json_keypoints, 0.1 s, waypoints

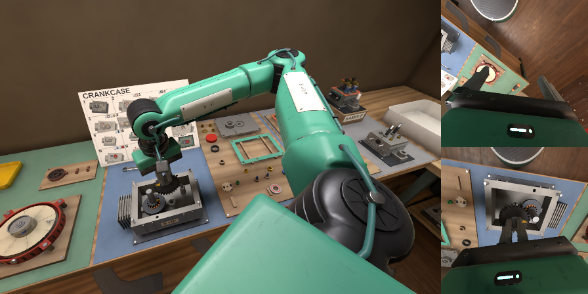R 459 -219 152, -1 0 -100, 22 98 0, 11. L 465 317 428, 0 0 -100, 0 100 0, 110. Base. Head -49 42. Camera 110 -62 597, 49 -56 -68, -75 -66 0
{"right": {"points": [460.2, -218.5, 271.5, 456.0, -233.6, 151.6, 462.8, -203.5, 151.5]}, "left": {"points": [465.6, 316.5, 547.8, 465.4, 381.5, 427.8, 465.4, 251.5, 427.8]}, "base": [0.0, 0.0, 0.000], "head": [-0.849, 0.739]}

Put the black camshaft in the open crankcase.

{"right": {"points": [459.5, -216.5, 270.0, 456.8, -226.6, 150.1, 460.8, -206.8, 150.0]}, "left": {"points": [465.0, 316.1, 548.1, 464.9, 381.1, 428.1, 464.9, 251.1, 428.1]}, "base": [0.1, 0.1, 0.001], "head": [-0.847, 0.739]}
